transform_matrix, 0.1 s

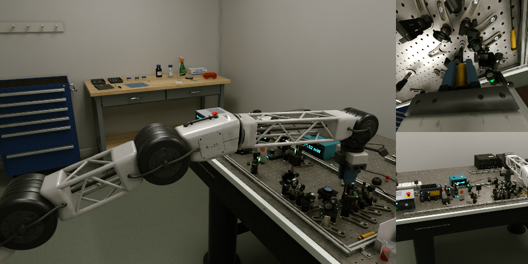R 1007 760 122, 2 0 -100, 46 -89 0, 19. Camera 844 -253 618, -32 88 -35, 94 35 0
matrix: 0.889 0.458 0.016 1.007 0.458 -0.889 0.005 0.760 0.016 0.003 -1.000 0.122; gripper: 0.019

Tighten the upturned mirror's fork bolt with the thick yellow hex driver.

matrix: 0.986 0.168 -0.004 1.008 0.168 -0.986 0.001 0.761 -0.003 -0.002 -1.000 0.089; gripper: 0.000
